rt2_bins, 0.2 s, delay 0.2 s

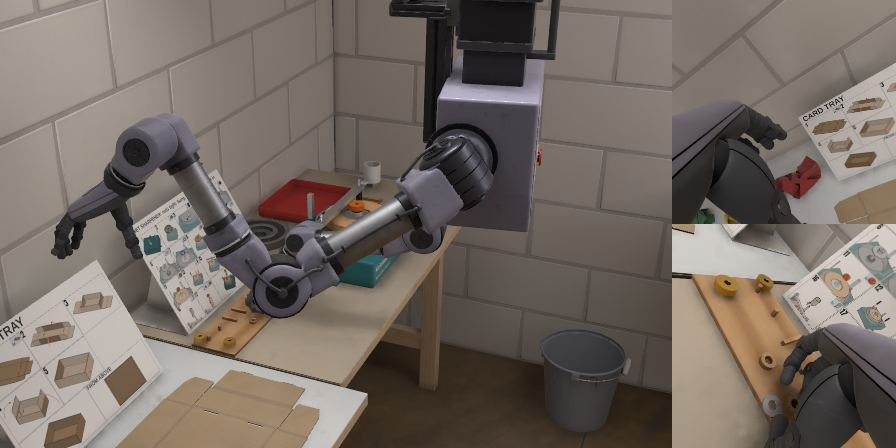R 543 -251 20, 0 0 -100, 94 34 0, 17, tips 16 24 108, 23 69 110, 5 44 74, -11 40 66, -27 38 60. L 593 425 527, 0 0 -100, -100 0 0, 96, tips 15 12 123, 26 -105 124, 5 -106 125, -16 -106 122, -40 -102 103. Base. Camera -103 1630 1202, 22 -88 -43, -97 -24 -1

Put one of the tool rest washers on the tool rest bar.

0 128 128 125 128 128 128 208 128 128 128 128 128 128 128 128 128 128 128 128 128 128 128 128 128 128 128 128 128 0 128 128 128 128 128 128 128 128 128 128 128 128 128 128 128 128 128 128
